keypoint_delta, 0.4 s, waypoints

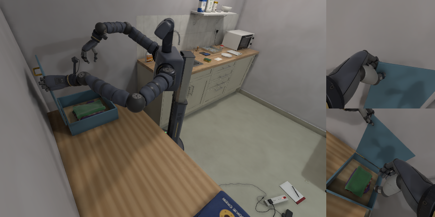R -460 447 1044, 0 100 0, -79 0 -62, 30, tips 15 24 124, 21 69 125, 4 69 125, -12 70 121, -27 71 109. L -590 457 743, -77 47 43, 60 31 74, 5, tips 16 -38 123, 21 -59 125, 4 -56 125, -13 -54 122, -27 -55 109. Base. Camera 1690, 5 62 78, 100 -9 0

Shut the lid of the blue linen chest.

R500500500504500503497500497t500500500i500500500m500500500r500500500l500500501 L528501522501502498505503506t502483493i499508497m500506497r501504498l500500500 B500500500
